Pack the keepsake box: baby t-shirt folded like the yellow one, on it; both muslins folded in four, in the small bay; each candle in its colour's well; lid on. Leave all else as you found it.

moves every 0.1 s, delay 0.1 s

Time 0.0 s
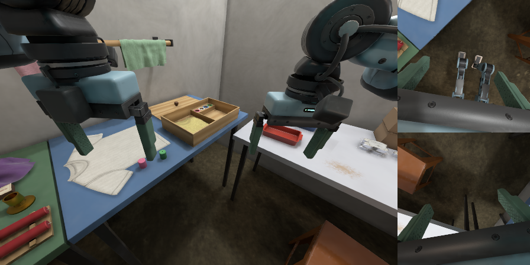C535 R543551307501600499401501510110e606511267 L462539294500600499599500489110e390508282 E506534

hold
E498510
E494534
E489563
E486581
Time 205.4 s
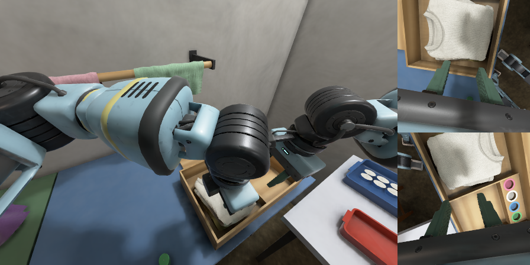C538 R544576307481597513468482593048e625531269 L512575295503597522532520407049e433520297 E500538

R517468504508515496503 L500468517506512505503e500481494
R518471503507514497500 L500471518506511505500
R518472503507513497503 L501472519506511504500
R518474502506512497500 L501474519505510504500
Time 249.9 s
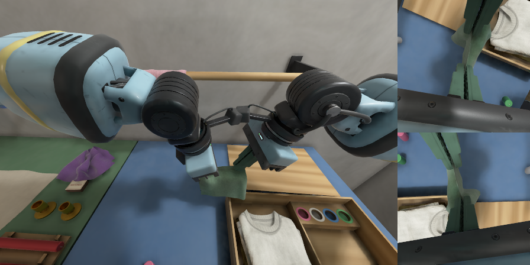C538 R524570308461592508483485597002e615540280 L508570305531593520517515403003e415505288 E500538

R512501509501489499500 L512500503501489500500
R511501509501489500500 L512500504501489501500e520488498
R510500509501490500500 L512500504501490501500e520490498
R510499509501490500500 L511499504501490500500
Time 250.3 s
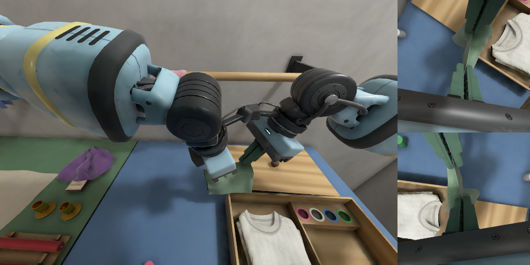C538 R528571312461592502468484593002e616542279 L513570306527593526533516407003e423501287 E500538

R509500508501490500500 L510500503500491500500
R509500507501491500500 L510499504500491500500e514502503
R508501507501492500500 L510500503500492500500e513505504
R507500507500493500500 L509500503501493500500e512505504
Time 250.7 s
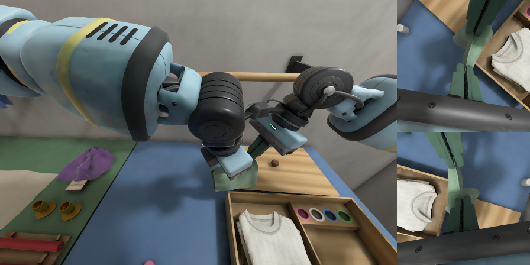C538 R531570315460592499456483588002e617543279 L517570308524593529544517412003e428501288 E500538

R504500504 L505500502501496500500
hold
hold
R500500500 L499500499500500500500
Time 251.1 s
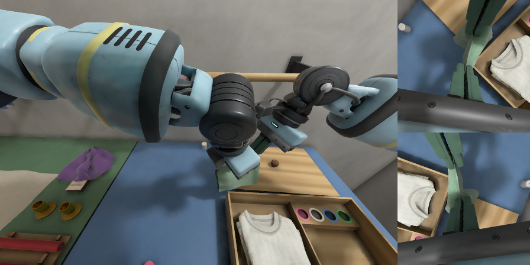C538 R533571316460592496452483586002e617543279 L519571308522593531548517414003e431502289 E500538

L500500500
hold
hold
hold
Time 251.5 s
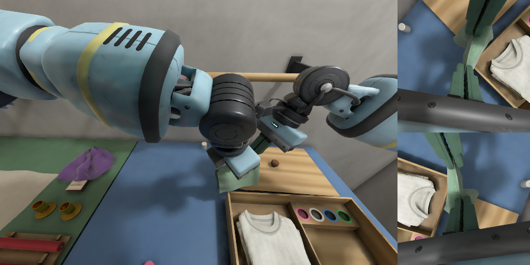C538 R533571316460592496452483586002e617543279 L519571308522593531548517414003e431502289 E500538

hold
R500500500500499500500 B500500494
B500500483
B500500468
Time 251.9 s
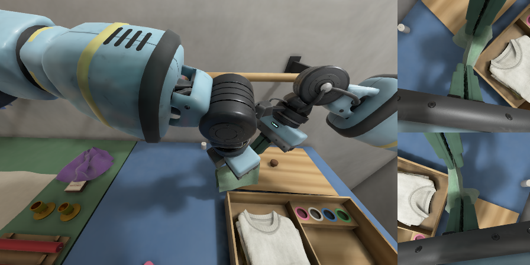C538 R533571316460592496452483586002e617543279 L519571308522593531548517414003e431502289 E500538

B500500455
B500500444
B500500435
B500500429
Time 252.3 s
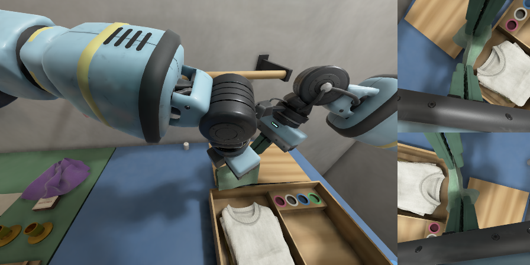C538 R533571316460592496452483586002e617544279 L519571308522593531548517414003e431502289 E500538

B500500426
B500500426
B500500429
B500500435
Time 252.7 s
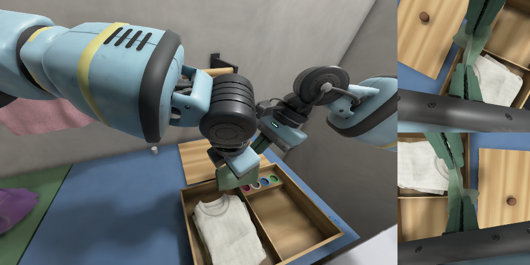C538 R533571316460592496452483586002e616544279 L519571308522593531548517414003e431502289 E500538

B500500443
B500500454
B500500466
B500500480
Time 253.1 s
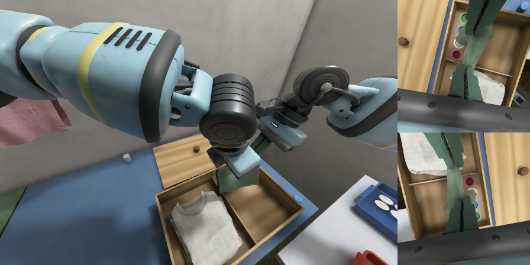C538 R533571316460592496452483586002e616544279 L519571308522593531548517414003e431502289 E500538

hold
hold
hold
hold
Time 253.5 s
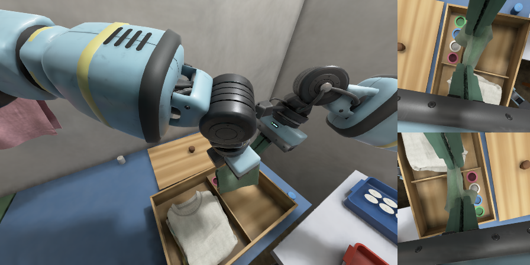C538 R533571316460592496452483586002e617544279 L519571308522593531548517414003e431502289 E500538

hold
hold
R500500501 L500500501
R502500507 L502500507
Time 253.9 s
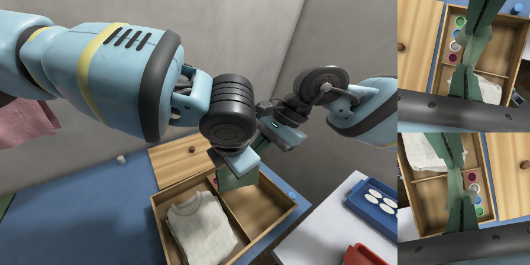C538 R533571316460592496452483586002e616544279 L519571309522592531548517414003e431502289 E500538

R505501513 L504501513
R506503516 L506503516
R506504518 L506504518
R506504518 L504504518500499500500
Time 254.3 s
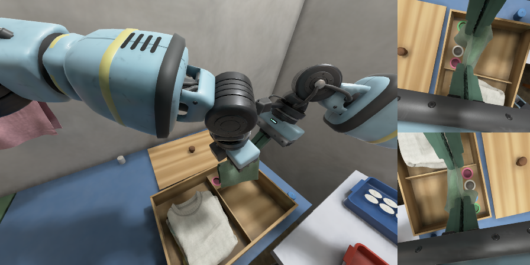C538 R535572323460592496452483586002e615544280 L522572315522593531548517414003e433505291 E500538

R505505518 L503505518
R503507519501500499500 L502507519
R501509519 L501509519e506506503
R499511519 L498512519e503507503
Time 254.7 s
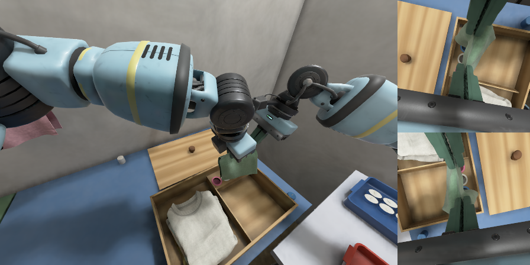C538 R536575331461592496451483586002e612545283 L523575323522593531549517414003e435509292 E500538

R497514519 L496514518
R496518517 L495517516
R497520513 L496519512
R502519500 L501519500
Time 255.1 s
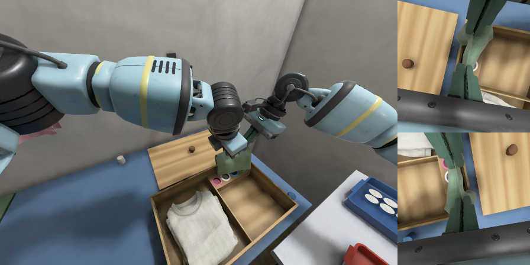C538 R535582338461592496451483586002e608548285 L521582330522593531549517414003e435514294 E500538

R508516488 L507516488
R512515480 L512514479
R513515478 L513515476
R513515478499500499500e518503484 L512516478499499500500e514499499
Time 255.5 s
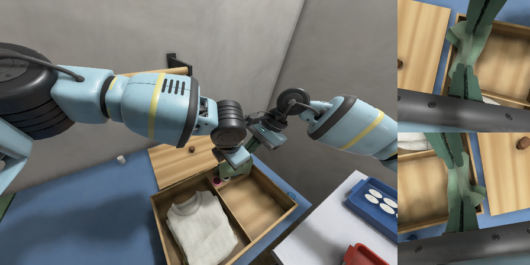C538 R539588331461592497451482586002e615552280 L525588323522592531549517414003e439516295 E500538

R512516479498500499500e516501485 L512516480
R511517481498500499500e513505486 L511516481498500499500
R511518481498499499500e512507486 L510517481
R510517483498500499500 L510518482498500499500
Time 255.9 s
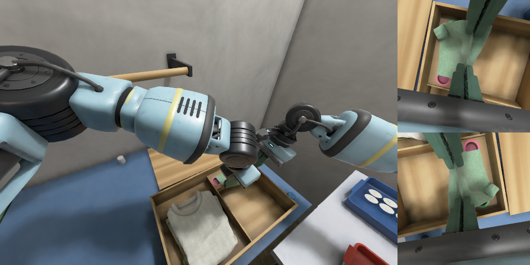C538 R543595323462592495451485586002e619553275 L529595315523593529549515414003e444517295 E500538

R510518483498500499500 L510519482498500499500
R510517484498500499500 L510517483498500499500
R510516484498500499500 L509515484498500499500
R509515484 L509514484498500499500
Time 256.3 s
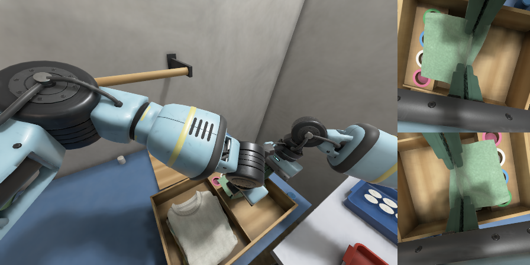C538 R548603315463593492451488586002e625556268 L534603307524593526550512414003e450522296 E500538

R509514484499500499500 L508514485
R509513485498500498500 L508513485499500499500
R509512486 L508512486498500499500
R508511487499500499500 L507511487
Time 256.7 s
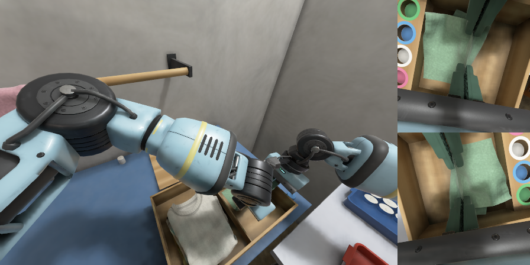C538 R552609308465593490450491586002e629558263 L538609301525594524550509414003e454525296 E500538

R507510488499500499500 L507509487499500499500
R507508489 L507508488499500499500e508501498
R506507490499500499500 L506507490e508502498
R504504494 L503503494e504501499
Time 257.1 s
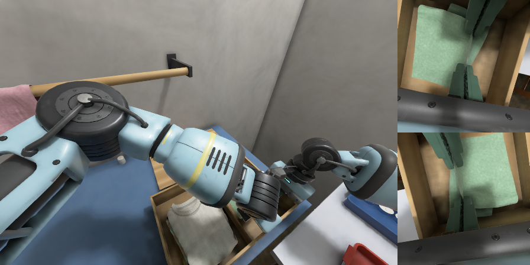C538 R554612303466593489450492587002e631558259 L541613296526594523550507414003e458527295 E500538

R501501498499500500500
L500499500
R500501500
hold
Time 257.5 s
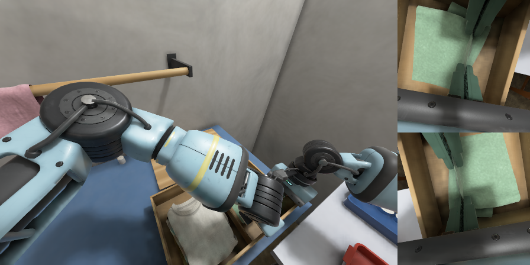C538 R555613303466593488450493587002e631558259 L541613295526594523550507414003e458527295 E500538

R500499501 L499499500
R498493503501500500500 L498494503
R497487506 L496487506
R496483507501500500500 L495483508501500501500
R495482508501500501500 L494482508
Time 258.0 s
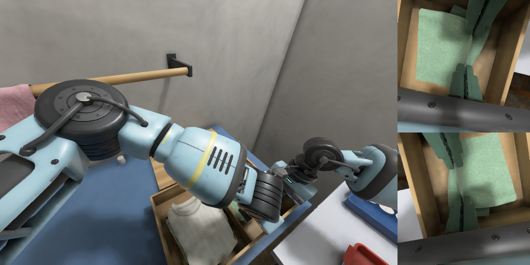C538 R554609305465593489450492587002e630557260 L540609297526594523550507414003e456525295 E500538

R494482509 L494481509501500501500
R494481510501500501500e496491509 L494480510501500501500
R494479511 L493480511502500501500e491486498
R493478512502500501500 L493479512e490486498
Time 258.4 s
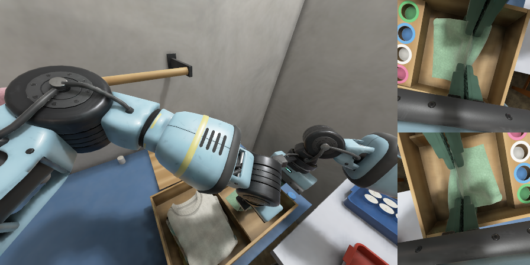C538 R551601309464593490451490586002e629554264 L538601301525594525550510414003e452520295 E500538

R493478513 L493477513501500501500e489487498
R492477514501500500500 L492476514501500501500e489488498
R491475515502500501500 L491475515502500501500
R491475515 L490475515502500501500
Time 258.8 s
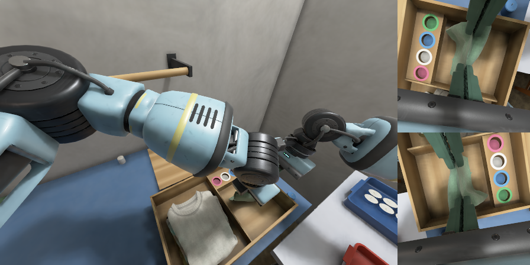C538 R548591314463593492451488586002e625551269 L534591307524593527550512414003e447514294 E500538

R491476517502500501500 L490476517502500501500
R490477519 L489477518501500501500
R488480520502500501500 L488480521502500501500
R487482522502500501500 L487483522502500502500
